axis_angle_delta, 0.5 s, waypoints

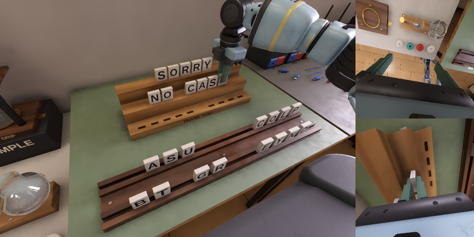R 607 -396 965, 0 0 -100, -100 1 0, 11. L 402 381 1117, 0 0 -100, 0 -100 0, 110. Base. Head -24 46. Camera 195 -33 1290, 63 -28 -72, -41 -91 0

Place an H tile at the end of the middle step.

right position: 0.0 0.0 -0.1; rotation: 0.57 0.77 -0.29 0.1; gripper: 2.4
left position: 0.0 0.0 0.0
